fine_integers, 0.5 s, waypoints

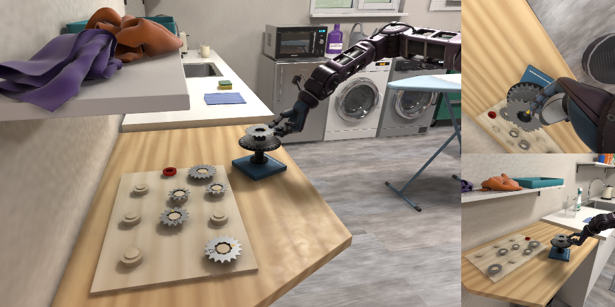R 566 -271 1007, 88 41 -23, -20 -12 -97, 0, tips 13 35 103, 20 43 105, 6 43 104, -9 36 47, -18 35 43. Base. Camera 613 579 1335, 8 -90 -44, -100 -9 0
56644,-27080,100666,-15976,9921,-8232,0,1323,3463,10296,1998,4263,10460,555,4256,10398,-874,3586,4708,-1841,3509,4310,0,0,0

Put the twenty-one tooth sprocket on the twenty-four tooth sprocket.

55789,-27462,100794,-18141,11461,-6857,311,1330,2955,10354,2002,4718,10483,562,4697,10424,-885,3611,4693,-1795,3464,4304,8,3,0
